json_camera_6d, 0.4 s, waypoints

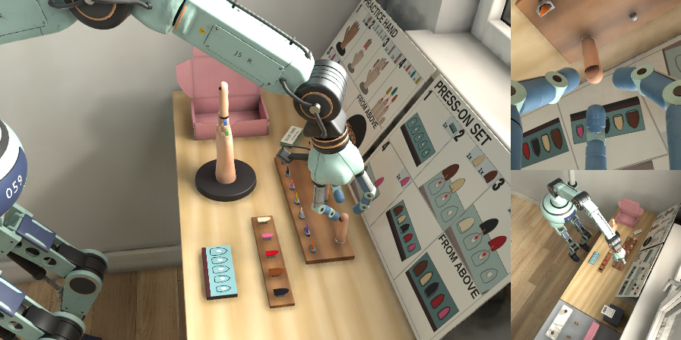R 159 65 955, 24 73 64, 75 -56 35, 33, tips 0 -24 147, 21 12 147, -21 12 146. Camera 747, 2 -78 -62
{"arm": {"position": [0.159, 0.065, 0.955], "rotation": [-0.615, -0.395, 0.682, 0.751, -0.557, 0.355], "gripper": 0.033, "thumb": [0.000, -0.024, 0.147], "index": [0.021, 0.012, 0.147], "middle": [-0.021, 0.012, 0.146]}}

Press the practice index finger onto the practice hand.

{"arm": {"position": [0.163, 0.077, 0.964], "rotation": [-0.615, -0.394, 0.683, 0.751, -0.558, 0.354], "gripper": 0.033, "thumb": [0.000, -0.024, 0.147], "index": [0.022, 0.012, 0.147], "middle": [-0.022, 0.012, 0.146]}}
